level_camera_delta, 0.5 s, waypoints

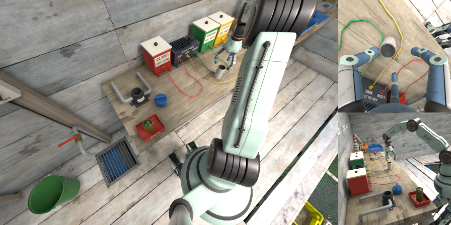R 356 498 616, 1 100 -2, -70 -1 -71, 82, tips 0 -49 147, 42 24 146, -43 25 147. Base. Camera 645, 0 89 46, 100 0 0

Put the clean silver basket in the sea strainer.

R509500507501502499493t500506500i495497500m505497500 B500500500
